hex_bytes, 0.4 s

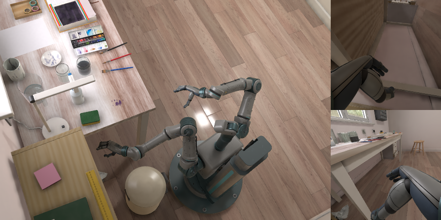R 268 1751 918, -62 71 -35, -52 -3 85, 93, tips 15 -10 122, 21 103 119, 4 105 123, -13 105 119, -28 101 98. L -174 1932 632, -74 62 -27, 60 42 -69, 45, tips 15 -20 121, 21 -82 123, 4 -79 123, -12 -80 120, -28 -82 106. Camera 2404, 9 90 43, 99 -10 0

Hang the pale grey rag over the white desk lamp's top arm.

8007FF80080080080000080080080080080080080080080080080080080080080085E7BF8837F97B78297597FA8448067FF8078058007ED80080080080081182180C
